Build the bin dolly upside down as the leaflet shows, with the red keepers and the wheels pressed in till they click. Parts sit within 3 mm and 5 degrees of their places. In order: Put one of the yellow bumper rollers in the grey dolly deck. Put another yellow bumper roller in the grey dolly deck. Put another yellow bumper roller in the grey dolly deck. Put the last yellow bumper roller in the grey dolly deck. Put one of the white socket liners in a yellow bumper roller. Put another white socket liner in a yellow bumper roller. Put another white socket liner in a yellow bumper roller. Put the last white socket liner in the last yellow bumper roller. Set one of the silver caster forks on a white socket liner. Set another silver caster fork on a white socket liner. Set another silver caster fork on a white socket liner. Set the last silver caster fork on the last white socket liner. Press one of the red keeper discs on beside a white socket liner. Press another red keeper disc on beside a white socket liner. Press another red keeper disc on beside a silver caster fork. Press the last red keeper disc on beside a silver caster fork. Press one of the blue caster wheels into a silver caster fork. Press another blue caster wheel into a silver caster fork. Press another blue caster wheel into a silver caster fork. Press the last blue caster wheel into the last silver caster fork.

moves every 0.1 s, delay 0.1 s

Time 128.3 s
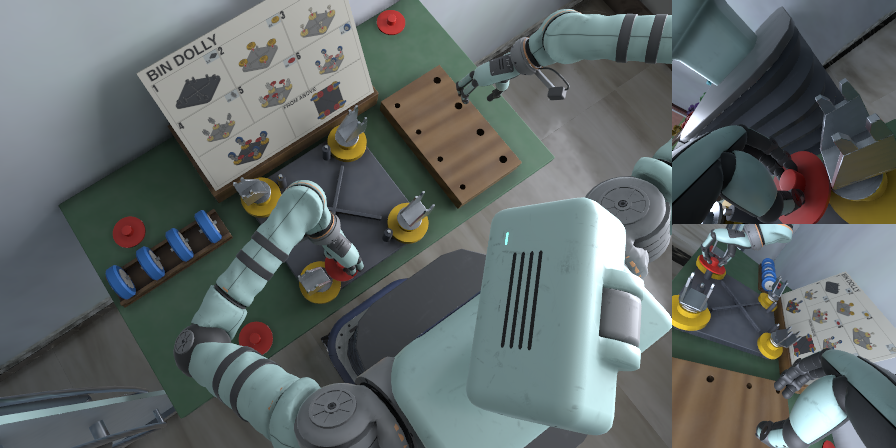C574 R569722380500600500400500501035t513516604i520563605m506564605e650647353 L503749302499600499416500554014t511475603i520448604m505448604e446709258

L499513500
L499512500
L499508499
L499503499
L499500500
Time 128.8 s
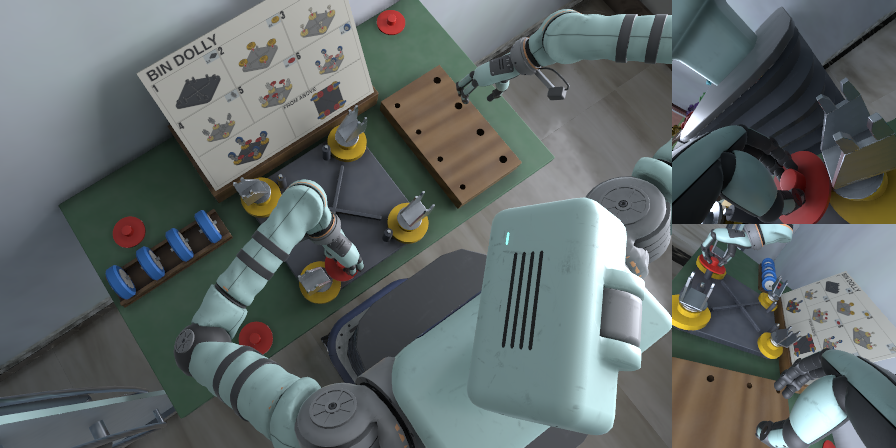C574 R569723381500600499400500501035t513516604i520563605m506564605e650648353 L503749302499600499416499554014t512475604i520448604m505448604e446709258

L499497499
R500498498
L500497499
hold
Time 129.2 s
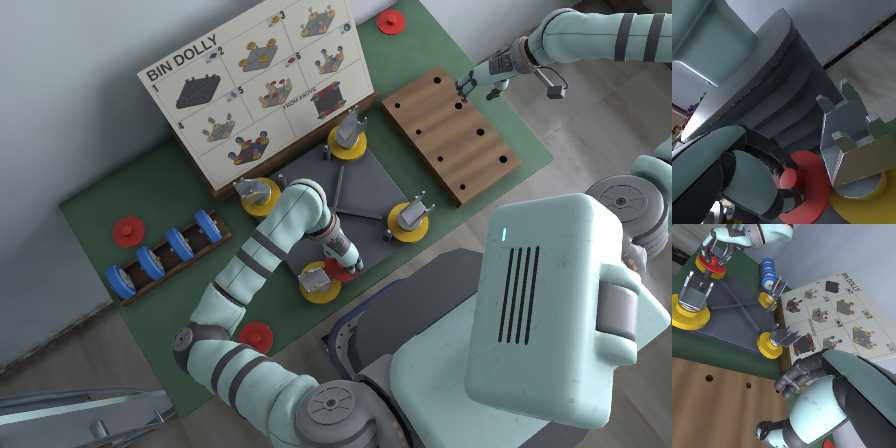C574 R569723381500600499400500501035t513516604i520563605m506564605e651647352 L503749302499600499416500554014t512474604i520447605m505447605e446709258

hold
Lt502488497i499507498m500507498
Lt501496499i500502499m500502499
Lt500501500i500499500m500499500
Lt500501500i500499500
Lt500502500i500498500m500498500
Lt500502500i500498500m500498500
Lt500505500i500494500m500494500
Lt500506500m500494500
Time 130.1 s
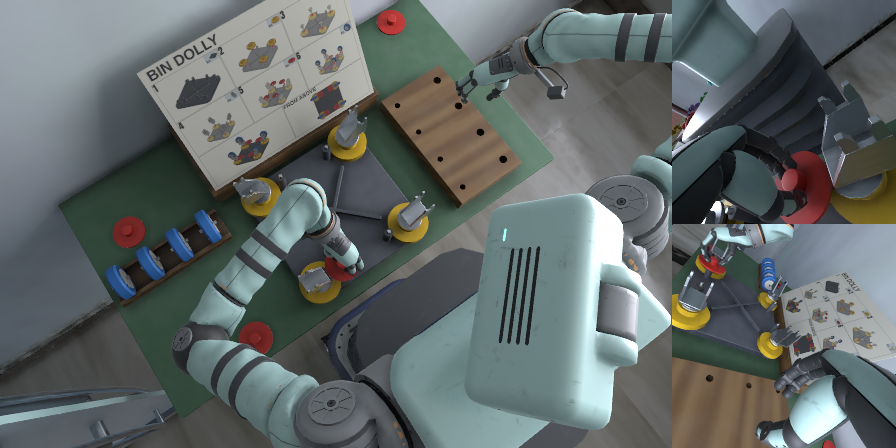C574 R569723381500600499400500501035t513516604i520563605m506564605e651647352 L503749302499600499416500554021t512477604i521444605m505444605e446709258

hold
Lt501503500i499498500
hold
hold
hold
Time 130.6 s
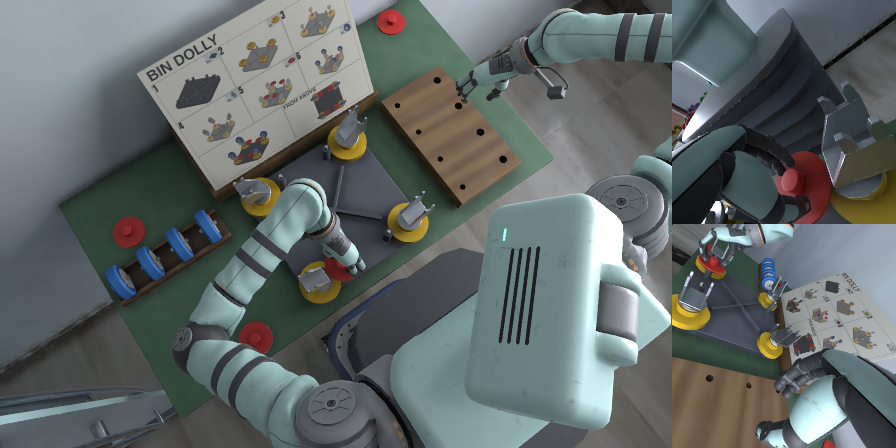C574 R569723381500600499400500501035t513516604i520563605m506564605e651647352 L503749302499600499416500554032t513483604i520438605m505439605e446709258

hold
R500497498
Re500502499 L500498499e497504503
Re501506498 Le494507505
R499498499e502510497 Le492508507
Re502511496 Le492508507
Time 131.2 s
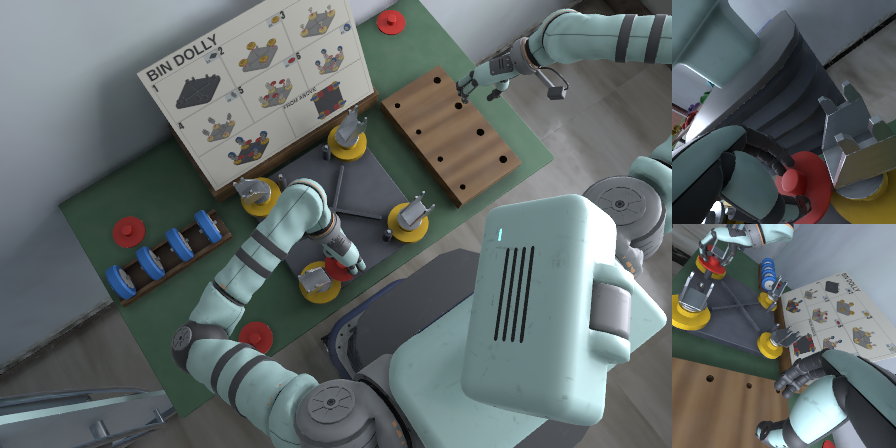C574 R569723381500600499400500501035t513516604i520563605m506564605e651648352 L503749302499600499416500554032t513483604i520438605m505438605e444710259

Re502512495 Le491509508
Re502513495 Le491509509
Re501513496 Le492509509
R500498499e501511497 Le493507508
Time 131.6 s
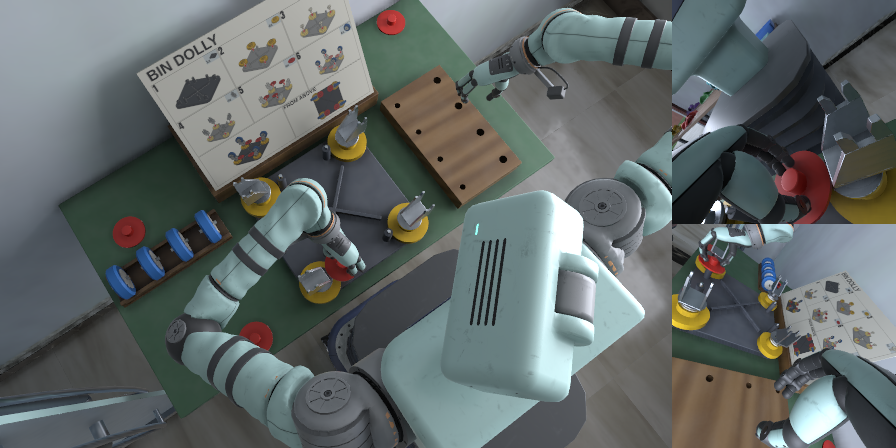C574 R569723381500600500400500501035t513516604i520563605m506564605e652653349 L503749302499600499416499554032t513483604i520438605m505438605e441714262

R500499499e500510498 L500499499e494506506
Re500507499 L500500498e496505504
R500499498
hold
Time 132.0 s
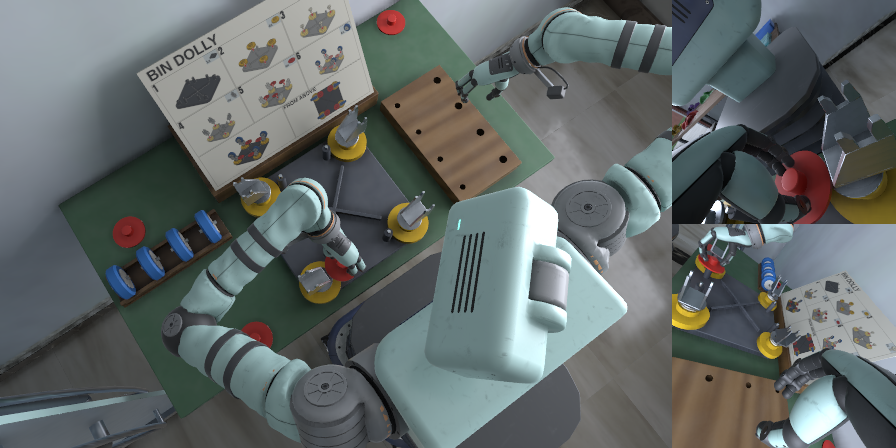C574 R569723381500600499400500501035t513516604i520563605m506564605e653657348 L503749302499600499416499554032t513483604i520438605m505438605e438717265

hold
hold
hold
R496499506501500500500 L500494499
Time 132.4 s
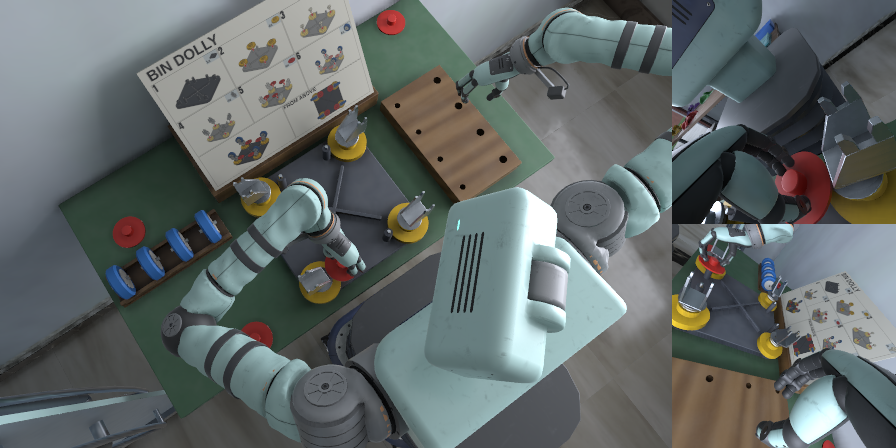C574 R569723381500600499400500501035t513516604i520563605m506564605e653657348 L503749302499600499416500554032t513483604i520438605m505438605e438717265

R492499514503501500500t500501500i500498500m500498500 L500486499
R485499526506502500500t500506500i500497500m500497500 L498475499
R479499536508502500500t500501500i500499500m500498500 L496465497500499500500
R476499542509503499500t500507499i500497499m500497499 L490461491500497500500
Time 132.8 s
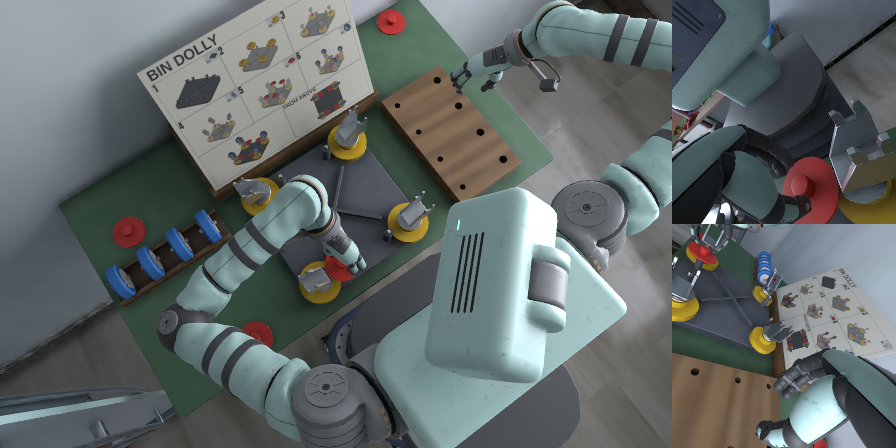C574 R566723388500600504400500502032t513517604i520562605m505562605e650660352 L503743302499600499416499554032t513483604i520438605m505438605e436712267

R475501545510504499500t500498500i500501500m500501500 L481462483500495500500
R475506544510503500500m500501500 L471471475500493499500e479478463
R476513542510503500500e471515525 L465482469500491499500e480484447
R477521540510503499500 L462494466499490500500e485488439
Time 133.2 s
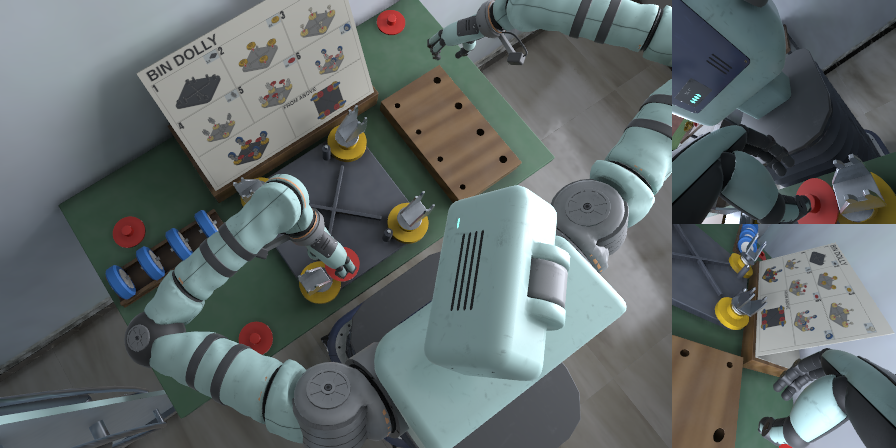C574 R555725408501599516400500506030t513519604i520561605m506561605e639666364 L495727296499600500412499548032t513483604i520438605m505438605e428700258

R478526539510503499500 L461504466499491500500
R479529538510503499500 L463514468500491500500
R480530538509503499500 L466523470500491500500
R480530538509503499500 L468529472499492500500
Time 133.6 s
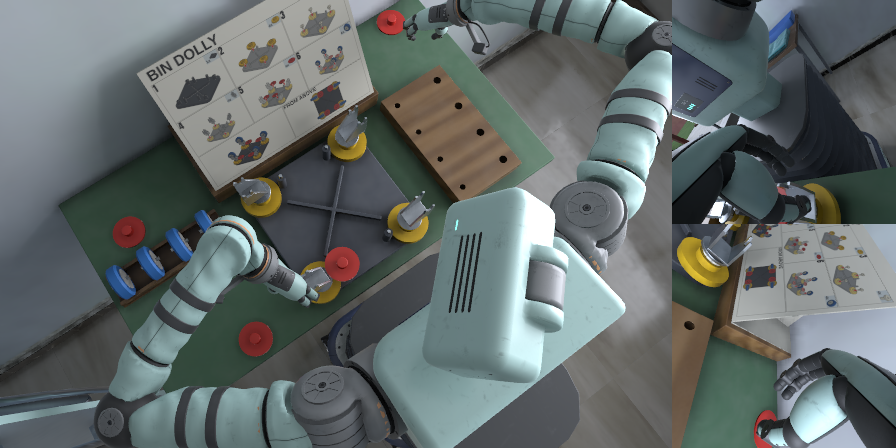C574 R545736426503596529401500510032t513517604i520562605m505562605e626674374 L478729282500600500406500534032t513483604i520438605m505438605e425695229

R479530538509503499500 L469532474499493500500
R479530538509503499500 L471534475500493501500
R481528536509503499500 L474535476500493501500
R486522527507502499500 L481536481500495500500
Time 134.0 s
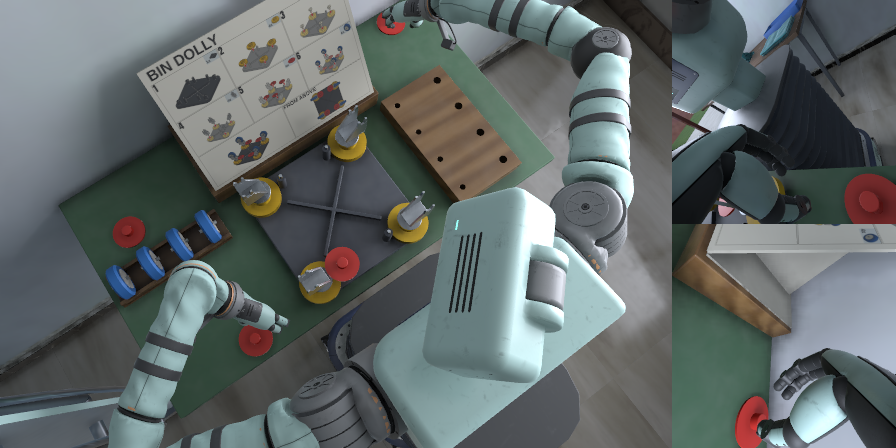C574 R536750443506592539401500515032t513517604i520562605m505562605e609687379 L465743270501600500403501523032t513483604i520438605m505438605e429693208

R491514518505501500500 L488535488500497501500
R496506509504501500500 L495526494
L500515498
L501506499
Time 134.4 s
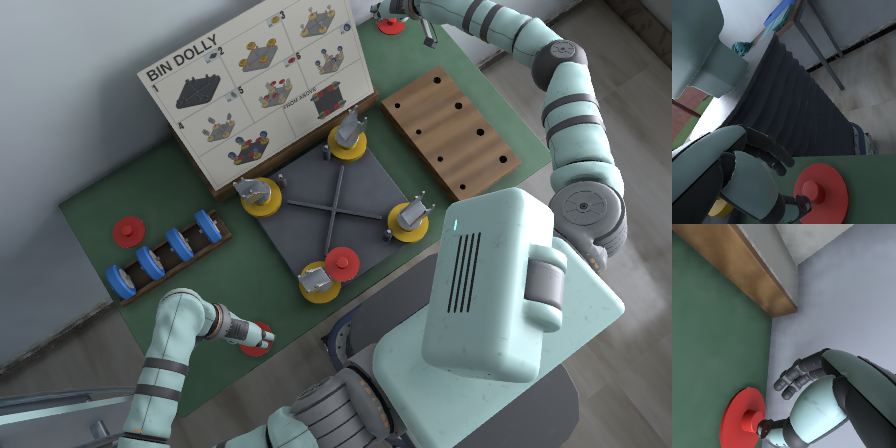C574 R531757452508589545401500517032t513517604i520562605m505562605e598695379 L458758265501600500402501517032t513483604i520438605m505438605e433698201

R501499499
L501499500
hold
hold
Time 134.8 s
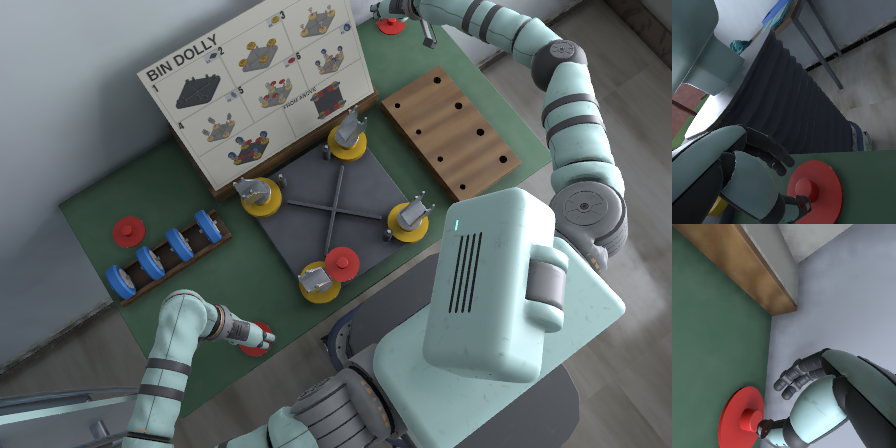C574 R531757453508588546401500517032t513517604i520562605m505562605e598695379 L459760265500600500402500518032t513483604i520438605m505438605e433700201

hold
hold
R502498499 L501498500
hold
hold
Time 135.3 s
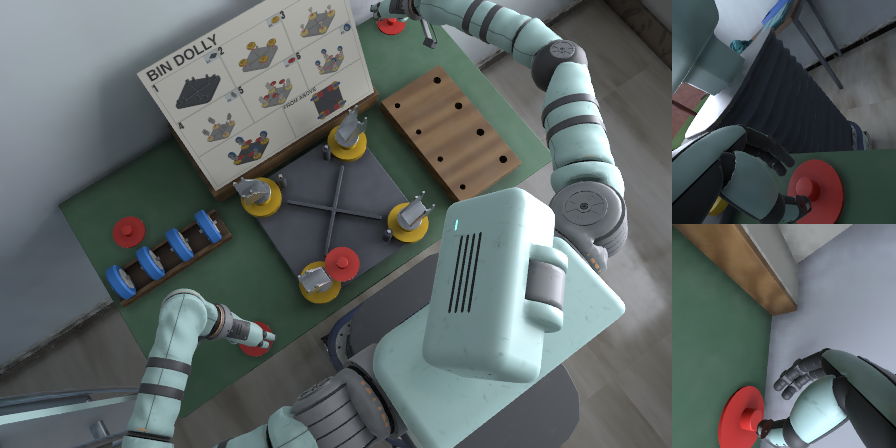C574 R531757453508588546401500517032t513517604i520562605m505562605e598695379 L459760265500600500402500518032t513483604i520438605m505438605e433700202

L501499499
hold
L501503499
L501511499
L501515499t500495500i500505500m500505500e504517500
L501513499
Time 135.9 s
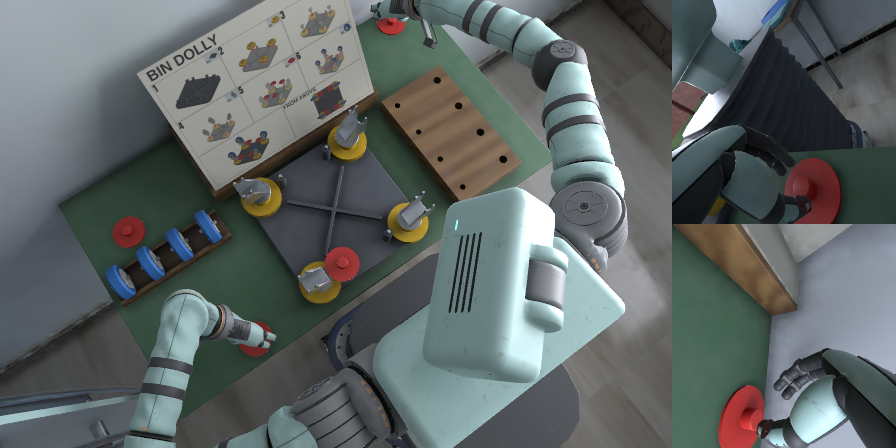C574 R531757453508588546401500517032t513517604i520562605m505562605e598695379 L459762265500600500402500518032t513483604i520438605m505438605e433702202

L501508499i500505500m500505500
Lt500496500i500505500m500505500
Li500505500m500505500
Lt500499500i500501500m500501500
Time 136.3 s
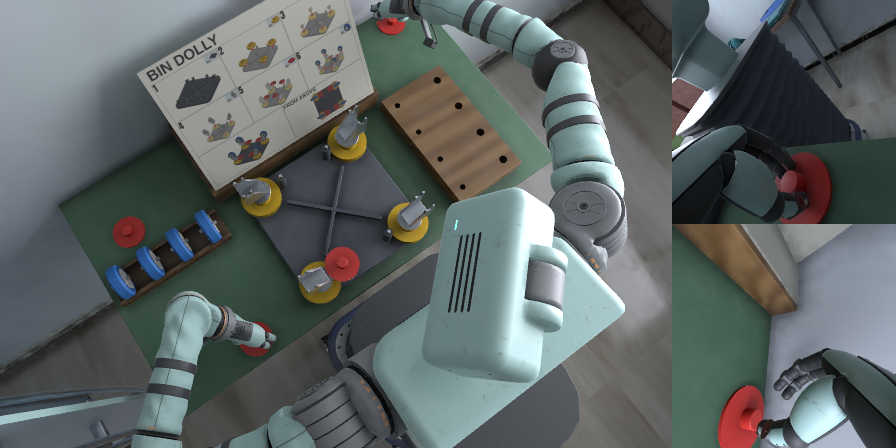C574 R531757453508588546401500517032t513517604i520562605m505562605e598695379 L459766265500600500402500518022t513479604i520443606m505444605e435706202

Lt500493498i500504498m500502498
Lt501486496i499507497m500504497
L501497500500499499500t501482494i499509497m499507497
L501491502500498499500t501485495i499507498
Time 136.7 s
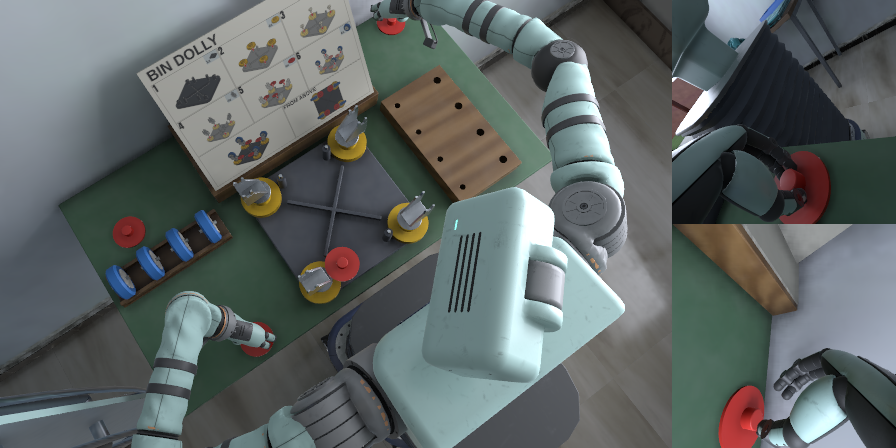C574 R531757453508588546401500517032t513517604i520562605m505562605e598695379 L459766265500600500402500517016t513475604i520447604m506447604e435706202

L501480509501495500500t501485495i499508498m499508497
L503469519500490500500m500508497
L505465528500485500500i499509498m500508497
R501499499 L506464534500481500500
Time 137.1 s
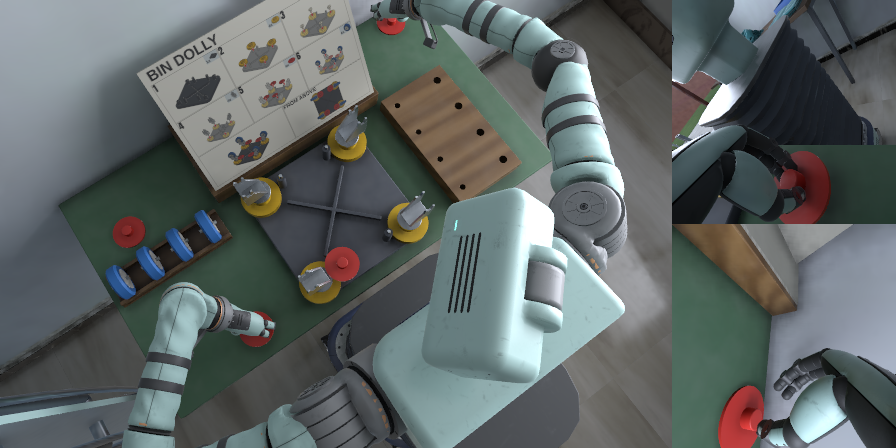C574 R531757453508588546401500517032t513517604i520562605m505562605e598695379 L459756271501600500400501506014t513474603i520447605m505447604e433702204

L506464537500479500500
L506465538500479500500
L507466539501479500500
L506465539501479500500
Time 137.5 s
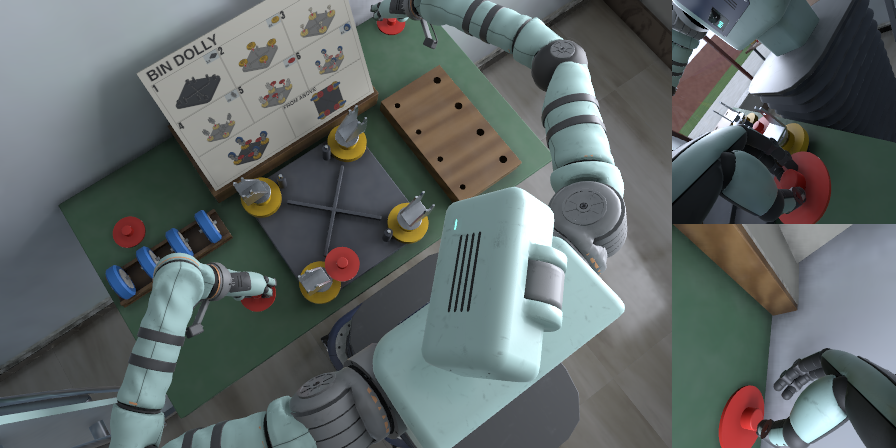C574 R531757453508588546401500517032t513517604i520562605m505562605e598695379 L462741288500600499403500475014t513474603i520447605m505447604e429698212

L506467540501478500500
L507472543501476500500
L508479546501475500500
L508487548501474500500
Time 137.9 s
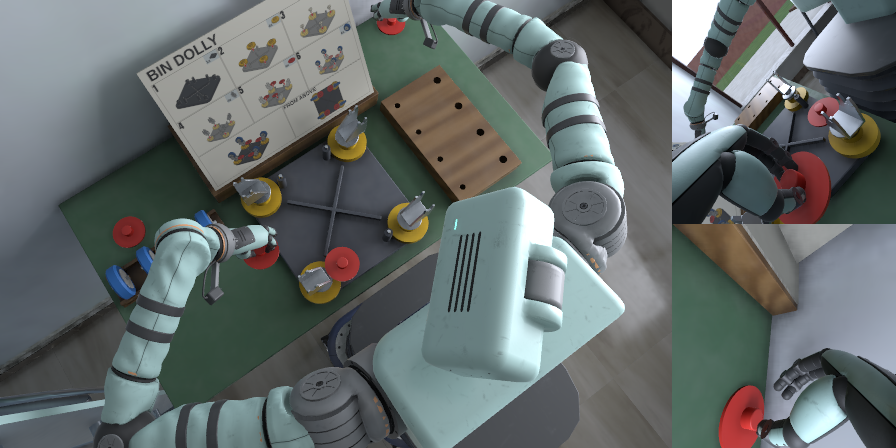C574 R531757453508588546401500517032t513517604i520562605m505562605e598695379 L464729306500600499418500443014t513474603i520447605m505447604e425696224

L508494550501472500500
L508498551501472500500e504509543
L508500551501472500500e507509545
L508501550501472501500e509506546
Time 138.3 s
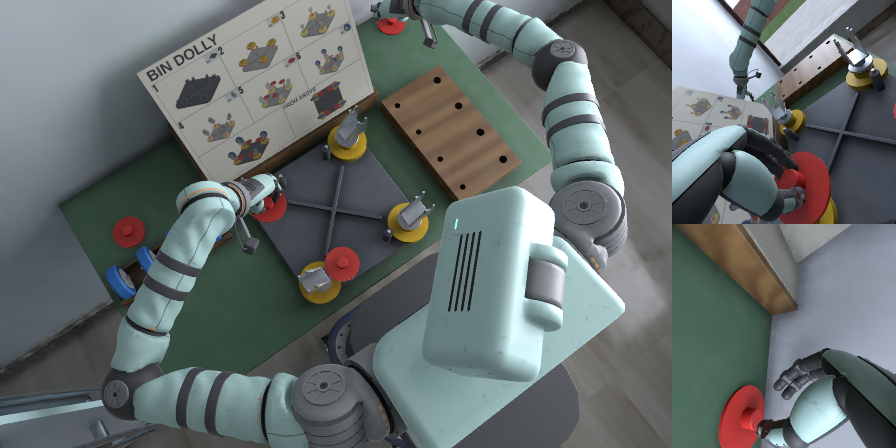C574 R531757453508588546401500517032t513517604i520562605m505562605e598695379 L467727329501600499447499415014t513474603i520447605m505447604e425698242

L507508545501475501500
L506518537502480501500
L504528524502486501500
L502535510501493501500
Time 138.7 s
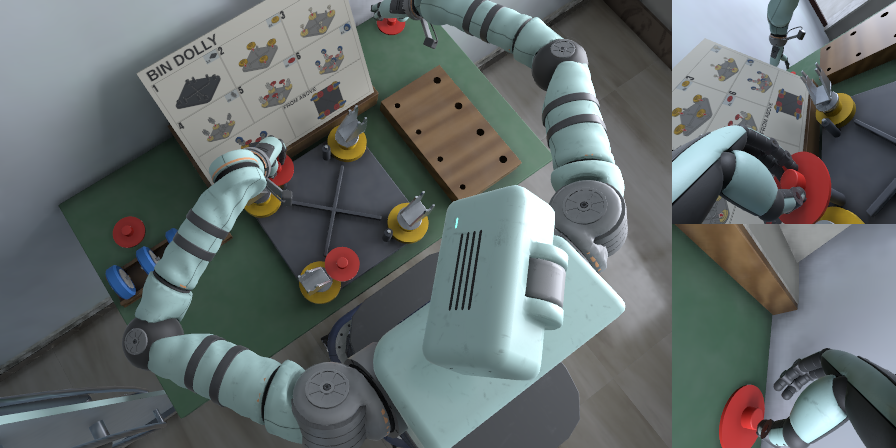C574 R531757453508588546401500517032t513517604i520562605m505562605e598695379 L470732347501600499478500402014t513474603i520447605m505447604e429701260

L501533502
L500523499501499500500
L500512498
L500504498
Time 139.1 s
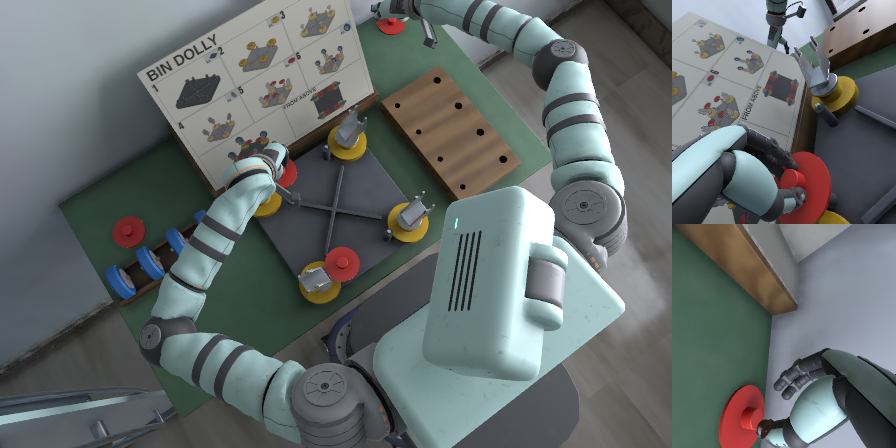C574 R531757453508588546401500517032t513517604i520562605m505562605e598695379 L470745349501600500483500401014t513475603i520447605m505447604e432709261

L500500499
hold
hold
L500499498499500498500
L500499498498500497500
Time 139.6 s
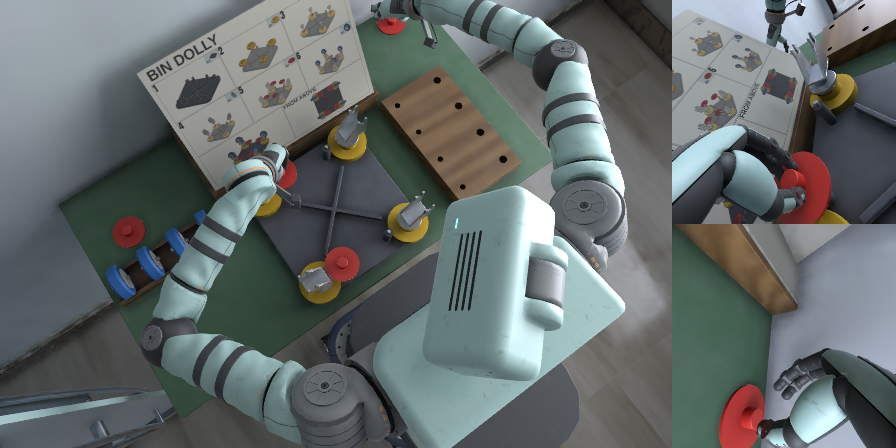C574 R531757453508588546401500517032t513517604i520562605m505562605e598695379 L470746349500600500483500401014t513475603i520447605m505447604e432710260

L500500498t501485496i498509497
L500502499
L500503499
L500503499
